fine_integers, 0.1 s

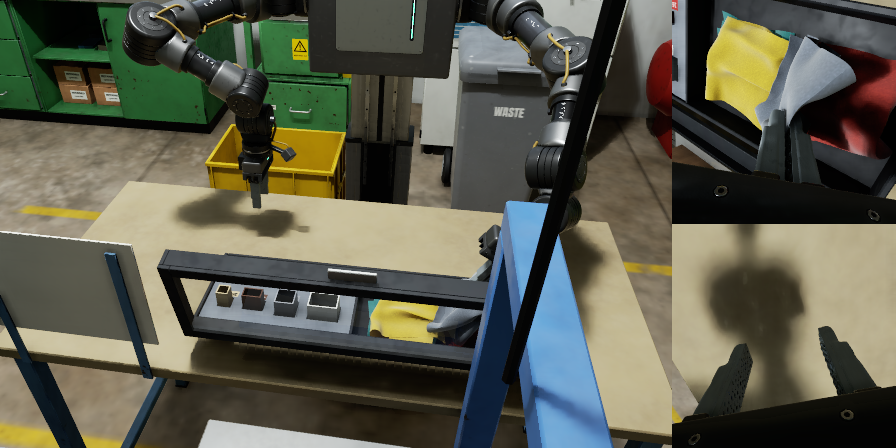R 374 -265 99, 5 -1 -100, 100 -2 5, 59. L 665 244 134, -2 -50 -86, 2 86 -50, 2. Base. Camera 1513 84 884, -80 -11 -60, -14 99 0
37418,-26471,9876,22099,21724,551,5884,66530,24372,13363,-302,-30197,8176,223,0,0,0

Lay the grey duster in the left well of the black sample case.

37419,-26490,9869,22100,21726,550,5885,66549,25830,12333,-308,-30166,8386,0,4,-1,-1
